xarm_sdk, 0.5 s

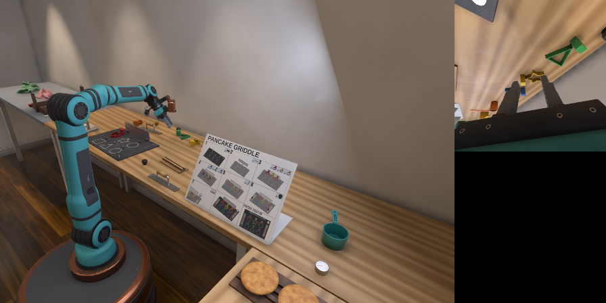R 683 91 126, 32 -41 -86, 79 62 0, 40. Base. Camera -375 -1085 695, 74 52 -43, 58 -81 3
arm.set_servo_cartesian([682.9, 90.6, 125.6, -179.9, 31.0, 128.3])
arm.set_gripper_position(308)
base.move(0.0, 0.0, 0.0)

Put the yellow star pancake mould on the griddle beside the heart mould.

arm.set_servo_cartesian([719.8, -17.7, 95.4, -179.9, 35.9, 114.4])
base.move(0.0, 0.1, 0.0)
